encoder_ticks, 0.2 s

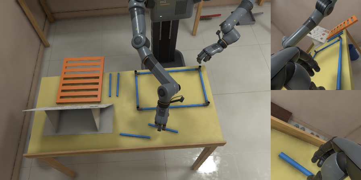R joints 69 19 -52 39 33 -64 60, 805 -158 836, -1 2 -100, 92 -38 -1, 29, tips 17 24 123, 26 70 125, 6 69 124, -13 40 67. L joints -8 82 -5 140 108 -31 -37, 424 146 881, 17 -39 -91, -37 83 -42, 35, tips 17 -21 123, 26 -72 124, 6 -72 125, -13 -40 67. Torso joints 568. Base. Camera 1275 -282 2051, -51 -1 -86, 9 99 -6
2830,2262,1455,2497,2421,1315,2725,29,17,24,123,26,70,125,6,69,124,-13,40,67,1959,2980,1989,3639,3271,1692,1625,35,17,-21,123,26,-72,124,6,-72,125,-13,-40,67,568,0,0,2048

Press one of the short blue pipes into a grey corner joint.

2843,2230,1442,2422,2430,1359,2715,29,17,24,124,25,70,125,6,69,124,-13,40,67,1959,2979,1989,3639,3272,1692,1625,35,17,-21,123,26,-72,124,6,-72,125,-13,-41,66,568,0,0,2048
